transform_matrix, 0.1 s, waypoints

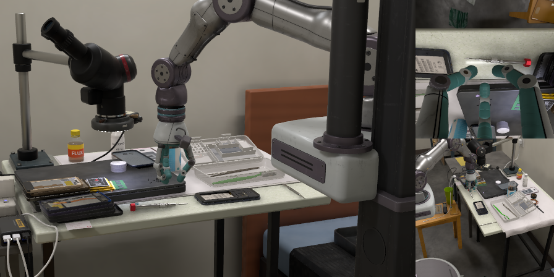R 433 249 69, 0 0 -100, 50 86 0, 24, tips 0 -18 123, 16 9 123, -17 10 123. Camera -927 733 501, 90 -37 -23, -38 -92 1
matrix: -0.865 0.502 0.004 0.433 0.502 0.865 0.001 0.249 -0.003 0.003 -1.000 0.069; gripper: 0.024; thumb: 0.000 -0.018 0.123; index: 0.016 0.009 0.123; middle: -0.017 0.010 0.123

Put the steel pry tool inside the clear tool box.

matrix: -0.865 0.501 0.005 0.433 0.501 0.865 -0.001 0.246 -0.005 0.002 -1.000 0.069; gripper: 0.025; index: 0.016 0.010 0.122; middle: -0.017 0.009 0.123
